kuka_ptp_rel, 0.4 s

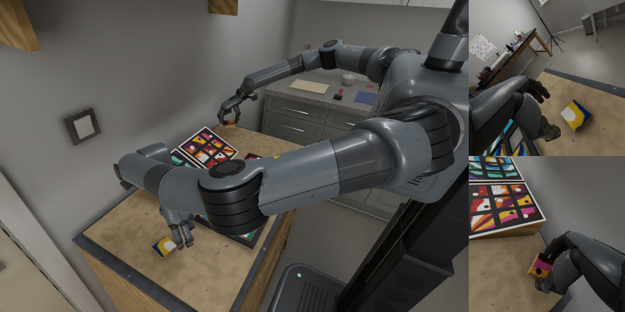R joints 71 59 -90 70 114 -30 -27, 697 -285 82, 1 0 -100, 78 62 0, 45, tips 17 15 123, 26 77 125, 6 77 125, -13 41 58. L joints 60 59 -75 64 -94 106 -8, 500 354 78, -1 -2 -100, 91 -41 0, 62, tips 17 -7 124, 27 -85 124, 6 -86 125, -13 -40 67. Torso joints 779. Base. Camera 186 631 645, 37 -71 -60, -88 -48 3

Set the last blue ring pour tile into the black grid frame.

R: PTP_REL {A1 -4.60, A2 -3.60, A3 12.60, A4 -7.29, A5 9.92, A6 -23.01, A7 -38.13}
R: GRIP(30.4)
R: SET_middle({middle_x 0.0, middle_y -1.2, middle_z 0.1})
R: SET_ring({ring_x -0.1, ring_y 1.0, ring_z -0.8})
L: PTP_REL {A1 0.91, A2 -4.64, A3 0.99, A4 -14.77, A5 2.12, A6 1.02, A7 0.11}
L: GRIP(62.3)
SET_torso({t1 -0.8})
